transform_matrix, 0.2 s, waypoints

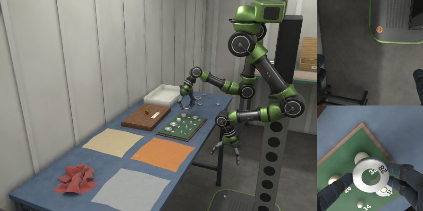R 444 -72 948, -2 -3 -100, -62 -78 4, 47, tips 0 -33 145, 12 32 146, -12 32 146. L 116 212 804, 19 -6 -98, -98 7 -20, 126, tips 0 75 145, 12 -74 147, -12 -74 147. Base. Camera -122 1648 1690, 38 -85 -38, -91 -40 -1
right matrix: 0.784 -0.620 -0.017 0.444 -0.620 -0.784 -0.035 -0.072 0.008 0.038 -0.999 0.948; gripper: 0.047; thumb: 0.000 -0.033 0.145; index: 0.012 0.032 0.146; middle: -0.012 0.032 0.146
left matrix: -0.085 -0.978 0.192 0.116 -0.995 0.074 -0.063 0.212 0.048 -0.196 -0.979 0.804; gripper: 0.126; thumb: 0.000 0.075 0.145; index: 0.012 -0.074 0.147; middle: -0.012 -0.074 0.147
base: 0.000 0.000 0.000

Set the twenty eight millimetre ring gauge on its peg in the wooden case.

right matrix: 0.850 -0.527 -0.017 0.458 -0.527 -0.849 -0.029 -0.018 0.000 0.034 -0.999 0.948; gripper: 0.032; thumb: 0.000 -0.020 0.142; index: 0.012 0.021 0.144; middle: -0.012 0.021 0.144
left matrix: -0.085 -0.978 0.191 0.116 -0.995 0.074 -0.063 0.212 0.048 -0.196 -0.979 0.804
